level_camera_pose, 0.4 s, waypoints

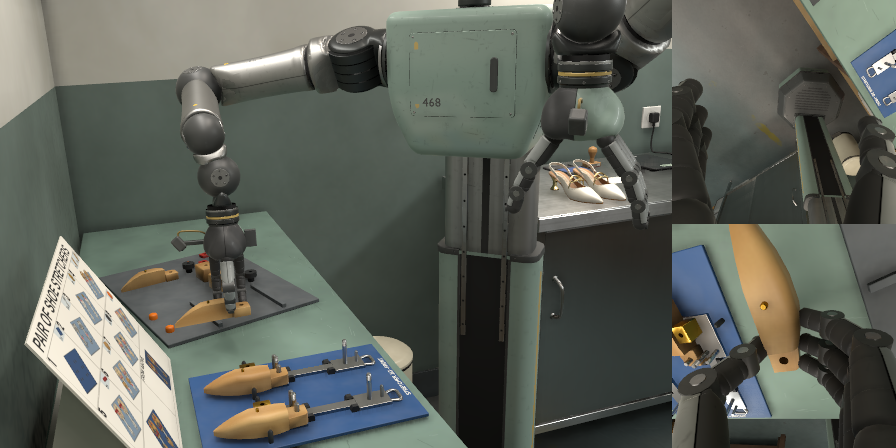R -217 478 1130, 2 99 -12, -18 12 98, 22, tips 0 -21 144, 23 20 147, 0 19 146, -23 19 147. L 287 222 781, 0 100 0, -89 0 45, 126, tips 0 76 145, 23 -74 147, 0 -74 147, -23 -74 147. Base. Camera 1429, -1 29 96, 100 4 0
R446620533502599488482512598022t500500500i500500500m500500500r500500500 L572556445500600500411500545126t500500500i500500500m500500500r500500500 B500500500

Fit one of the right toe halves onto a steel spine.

R461621508501599489486511598007t500523490i500486495m500490496r500488496
